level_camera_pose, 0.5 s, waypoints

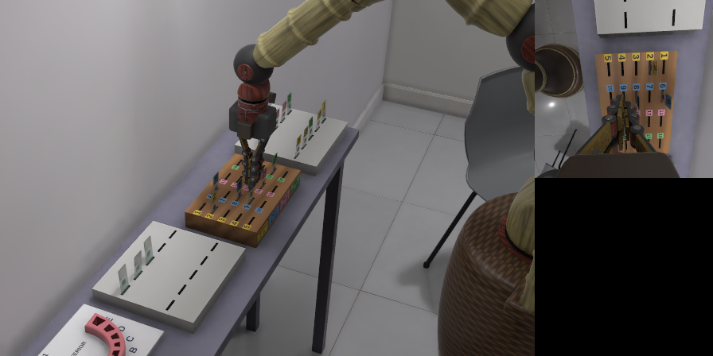R -6 973 1404, 0 100 0, -92 0 39, 0. Base. Camera 1083, 2 57 82, 100 -3 0
R498743601500600500408500539000 B500500500

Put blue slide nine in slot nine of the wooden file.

R498746601
